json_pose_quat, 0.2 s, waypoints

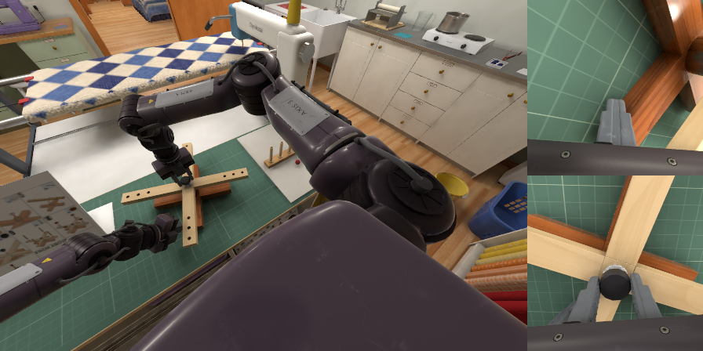R 570 -95 124, 0 -1 -100, -7 -100 1, 34. L 475 4 20, 17 -55 -82, 24 -78 57, 0. Base. Head -44 54. Camera 110 -50 656, 42 -41 -81, -69 -72 0
{"right": {"position": [0.570, -0.095, 0.124], "rotation": [0.003, 0.999, -0.034, -0.001], "gripper": 0.034}, "left": {"position": [0.475, 0.004, 0.020], "rotation": [0.297, 0.943, 0.141, 0.045], "gripper": 0.000}, "base": [0.000, 0.000, 0.000], "head": [-0.764, 0.943]}

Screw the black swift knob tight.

{"right": {"position": [0.570, -0.094, 0.123], "rotation": [0.003, 0.995, -0.103, -0.001], "gripper": 0.024}}
